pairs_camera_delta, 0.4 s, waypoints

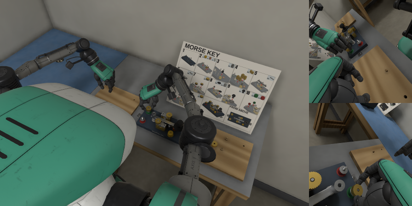R -28 21 1024, -1 64 76, -100 6 -6, 10, tips 10 30 124, 19 64 125, 7 45 69, -10 42 61, -22 41 56. L -228 -67 1042, -1 64 77, -87 -39 31, 15, tips 15 -25 124, 15 -68 126, 6 -43 74, -10 -40 66, -21 -39 59. Base. Camera 849, 1 -64 -77

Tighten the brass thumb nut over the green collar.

R: position x=+0 y=+0 z=+0 grip=+6 thumb thumb_x=+5 thumb_y=-6 thumb_z=+0 index index_x=-4 index_y=+5 index_z=+0 middle middle_x=+0 middle_y=+0 middle_z=+0 little little_x=+0 little_y=+0 little_z=+0 | L: position x=+0 y=+0 z=+0 grip=-1 thumb thumb_x=+0 thumb_y=+0 thumb_z=+0 index index_x=+0 index_y=+0 index_z=+0 middle middle_x=+0 middle_y=+0 middle_z=+0 ring ring_x=+0 ring_y=+0 ring_z=-1 little little_x=+0 little_y=+0 little_z=+0 | base forward=+0 left=+0 turn_left=+0.0
